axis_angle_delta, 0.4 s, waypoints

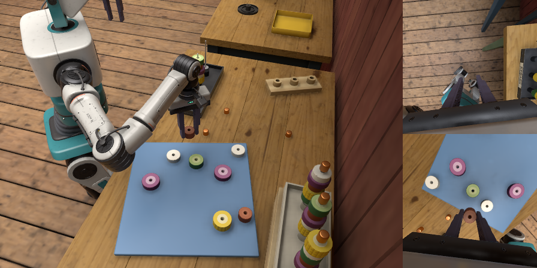R 344 -432 105, -1 0 -100, -100 7 1, 37. L 283 193 239, 1 0 -100, 79 -62 1, 40. Base. Camera 76 -1103 870, 29 62 -73, 91 -42 0

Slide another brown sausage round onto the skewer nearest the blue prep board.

right position: 5.3 11.9 7.2; rotation: 0.30 -0.94 0.18 0.3; gripper: 3.5
left position: 0.0 0.0 0.0; rotation: -0.82 0.57 -0.08 0.1
base: 0.0 0.0 0.0
